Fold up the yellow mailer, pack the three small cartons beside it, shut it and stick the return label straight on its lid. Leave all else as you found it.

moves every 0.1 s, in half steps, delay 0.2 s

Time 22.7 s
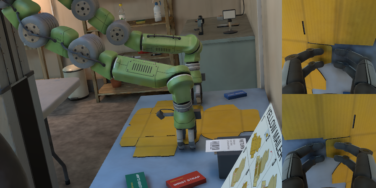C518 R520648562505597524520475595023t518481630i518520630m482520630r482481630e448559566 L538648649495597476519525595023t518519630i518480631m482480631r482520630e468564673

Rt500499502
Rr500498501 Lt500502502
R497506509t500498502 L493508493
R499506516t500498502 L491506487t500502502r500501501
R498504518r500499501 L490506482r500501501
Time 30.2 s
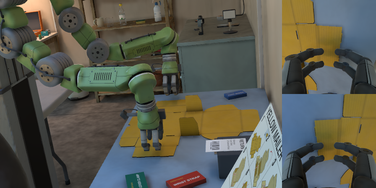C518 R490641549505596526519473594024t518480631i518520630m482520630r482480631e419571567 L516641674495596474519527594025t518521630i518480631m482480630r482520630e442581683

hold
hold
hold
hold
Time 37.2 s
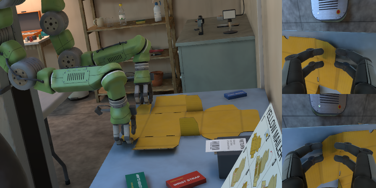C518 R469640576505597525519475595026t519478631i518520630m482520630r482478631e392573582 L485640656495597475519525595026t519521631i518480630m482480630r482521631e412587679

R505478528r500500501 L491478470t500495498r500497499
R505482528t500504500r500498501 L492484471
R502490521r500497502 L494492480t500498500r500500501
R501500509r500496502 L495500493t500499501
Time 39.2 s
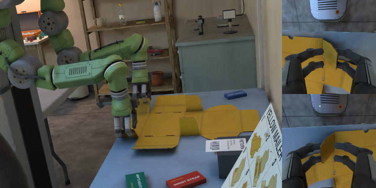C518 R470638583504598520519479596024t518480631i518520630m482520630r482479631e391572583 L483638649496598480520520596024t519520631i518480630m482480630r482521631e411586679

R505484535515500497500 L491484465485500503500e502504499
R504490538517500496500 L491488465485500503500r500499499e502502499
R504496538517500496500 L491494462483500504500e500500500
R504502538519500496500 L490502461481500504500e500502500
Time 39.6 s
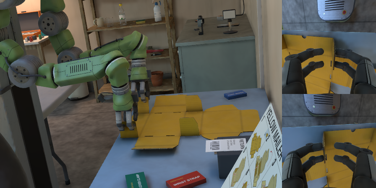C518 R471634590506595529519470593024t518480631i518520630m482520630r482480631e391572583 L482634642494595471519530594025t518521631i518480630m482480630r482521631e412587679

R507508539519500496500t500501499e502502499 L491508462481500504500t500499500e497504499
R506514537519500496500e503510501 L490514464481500504500e498500501
R507518534518500495500 L491520465481500504500r500500501
R505522533518500495500 L491524470481500504500t500499500
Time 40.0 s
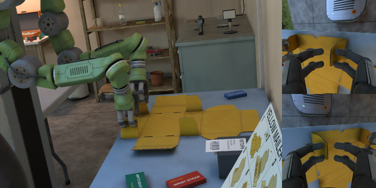C518 R473635599508591541518458589024t518480630i518520630m482520630r482480631e392573583 L480635633491591459518542589025t518520630i518480630m482480630r482520630e412587679

R503524525517500496500 L494524477482500502500
R501522516515500497500t500500501 L494522485485500503500
R500518510512500497500 L496516491488500501500
R498514508508500497500 L495514493
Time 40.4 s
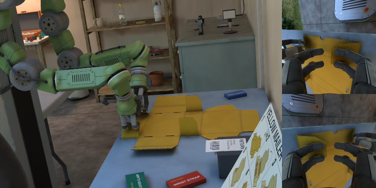C518 R474640605510585552517447583023t518480630i518520630m482520630r482480631e393575582 L479640627489584447517554583024t518520630i518480630m482480630r482520631e411588679

Lt500501500
R498504501
R498502501
Rt500499500 Lt500501501
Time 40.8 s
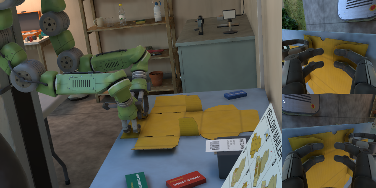C518 R475642606511582556516443580023t518480631i518520630m482520630r482480631e393576582 L479642626489582444517557581024t518519630i518480630m482480630r482520631e411588679

hold
R497500499498500501500 L498500501
R497488492489500502500 L500488507509498499500
R494474485479500505500t500499500 L501474516521500495500
R492466474470500506500t500499500 L502468528532500493500t500501501
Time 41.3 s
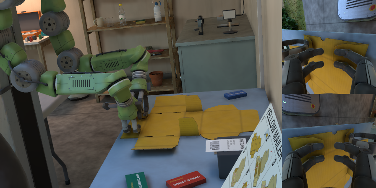C518 R474641606511584554517445582023t518480630i518520630m482520630r482480631e393576582 L479641626489584446516555582024t518520631i518480630m482480630r482520631e411588679

R490468464466500507500 L504470538536500492500t500501500
R490478454461500507500 L507478546537500494500t500500499
R489488449461500507500 L511488551539500493500
R490500451464500508500t500501500 L512500550536500492500t500499500
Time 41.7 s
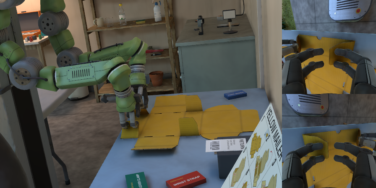C518 R473636599507593536519464591024t518479630i518520630m482520630r482480631e392573583 L480636633493593465519536591025t518521631i518480630m482480630r482520631e412587679

R492508457467500508500 L509508545532500493500
R495508475479500505500 L504506527521500495500
R496502491
hold
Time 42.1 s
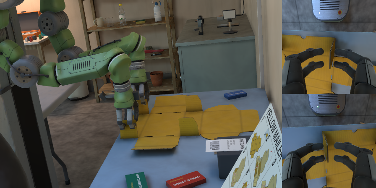C518 R471636589502599512520488597024t518480630i518520630m482520630r482480631e393572583 L482637643498599488519513597024t518520631i518480630m482480630r482520631e412586678

hold
hold
hold
Lt500506500i500495500m500495500r500506500
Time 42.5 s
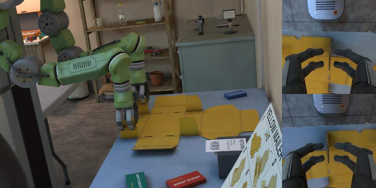C518 R471637588502599511520489597023t518480630i518520630m482520630r482480631e393572583 L482637644498599490520511598024t518520631i518480630m482480630r482520631e412586678

R498498501 Lt500512501i500489500m500489500r500511499
Lt500514505i500484507m500484507r500516506
Lt500514510i500483513m500484513r500518513
Lt500516514i500486513m500486513r500514513
Lt500516510i500482509m500482509r500518509
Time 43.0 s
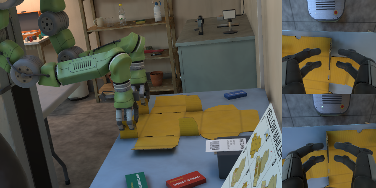C518 R471636588502599511520489597023t518480630i518520630m482520630r482480631e393572583 L482637644498599490520511597049t519533634i518467635m482467635r482532634e413586678

Lt500517505i500482504m500481504r500518504
Lt500517501i500480502m500480502r500519502
Lt500520500i500481501m500481501r500518501
Lt500518500i500484500m500484500r500516500
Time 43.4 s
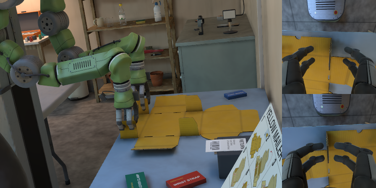C518 R471636588502599511520489597023t518480630i518520630m482520630r482480631e393572583 L482637644498599490520511597092t519553647i518445646m482445646r482555646e413586678

Lt500512500
hold
R492500503 L502484496504500499500
R479498505504500499500 L513448487513502498500t500499500
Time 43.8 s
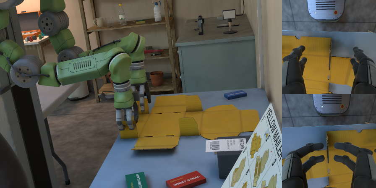C518 R471636588502599511520489597023t518480630i518520630m482520630r482480631e393572583 L482637644498599490520511597126t519574647i518426647m482426647r482574646e413586678

R466498507509500499500 L526428470517502496500t500499500
R460498508511500498500 L541442447513500498500
R461498507509500499500 L551470429507500500500
R461498507509500499500 L557488420
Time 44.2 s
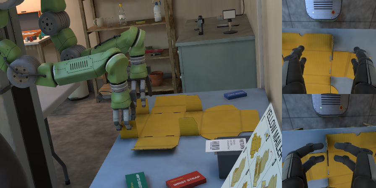C518 R466636590503599515520485597023t518480630i518520630m482520630r482480631e386572583 L486627640500600498521502598126t519574647i518426647m482426647r482574646e422583673

R461500507509500499500 L555506421
R461500510511500498500 L549530430
R465500512511500498500 L536554443
R472504519513500498500 L524576457
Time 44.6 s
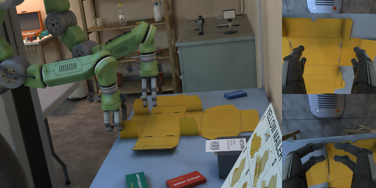C518 R459636591504598521520479596023t518480630i518520630m482520630r482480631e378571584 L498626623499600500520500598126t519574647i518426647m482426647r482574646e436579662

R482508527517500496500 L512580472
R492512530519500496500 L505564487
R505510528517500496500 L501542497
R519508516511500498500 L499534503
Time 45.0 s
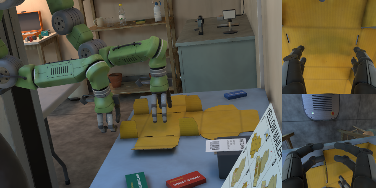C518 R454637596507595531519468593023t518480630i518520630m482520630r482480631e373571585 L503641615499600501520500598126t519574647i518426647m482426647r482574646e440579658

R522502504 L498528504
R523490499
R522482497 L496522505
R525476495 Lr500498501
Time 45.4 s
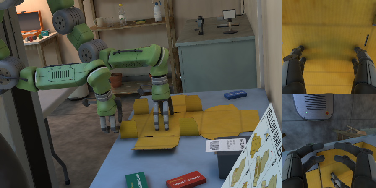C518 R457638599508593537519462591023t518480630i518520630m482520630r482480631e377572584 L503645614500600500521500598126t519575646i518426646m482426646r482575646e440579658

R530474494r500499500 Lt499498501
R537472494
R539476493 Lr500497501
R540478492 Lt499497501i500502501m500502501
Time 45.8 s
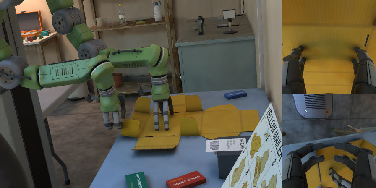C518 R461634598508593537519462591023t518480630i518520630m482520630r482480631e382571584 L504645614501600500520500598126t519576646i518425646m482425646r482576646e440579658

R542484493 Lt499496501i500503501
R543488492 Lr500496502
R543494492r500498502 Lt499496502
R543500492r500497502 Lt499495502i500504502m500503501
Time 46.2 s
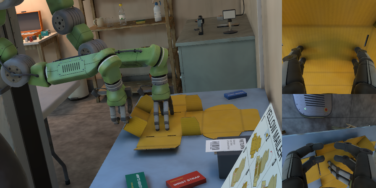C518 R469629596508593537519462591023t518480630i518520630m482520630r482481629e389571583 L504645614501600500519500598126t518576646i518424646m482425646r482575646e440579658

R542506493r500496503 Lr500495502
R540510492
R538514491r500494504 Lt499495502i500505502m500504502r500495502
R534520493 Lt499494502r500495502
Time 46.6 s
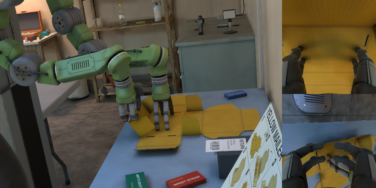C518 R478629594508593536519463591023t518480630i518520630m482520630r482483629e397571582 L504645614501600500519500598126t518575646i518424646m482425646r482575646e440579658

R534510493500500500500r500493504
R539480493501500494500t500498502r500493504 Lt500494503i500506503r500494502
R554458490499500484500r500496502
R574462484496500473500r500501499 Lt499493503m500505502
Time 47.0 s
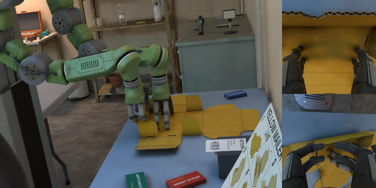C518 R484629593508593536519463591022t518482629i518520630m482520630r482478632e404570581 L504645614501600500519500598126t518575646i518424646m482425646r482575646e440579658

R587478479493500466500r500503498 Li500507502
R593488477492500464500
R595490476491500462500r500502499
R597490475491500462500 Li500507503m500506502r500494503
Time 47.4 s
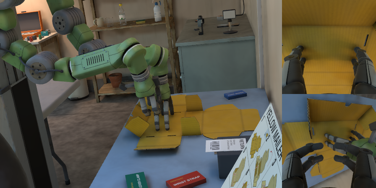C518 R501622589526591533511463592024t518479631i518520630m482520630r482478631e410571580 L504645614501600500520500598126t518575647i518425646m482425646r482575646e440579658

R595490476492502460500 Lt499493502
R595492476492502460500 Lt499492502i500508503
R592504478492502467500 Lr500493502
R590524482494500477500 Lt499492503
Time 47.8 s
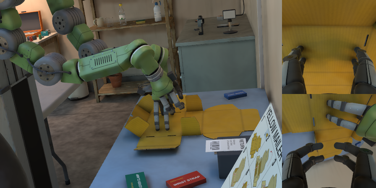C518 R524620583552581528501467594024t518479631i518520630m482520630r482480631e416573578 L504645614501600500520500598126t518575646i518425646m482425646r482575647e440579658

R575550490
R548574499 Li500509503m500506502r500493502
R515576507499502498500
R490550510 Lt499491503
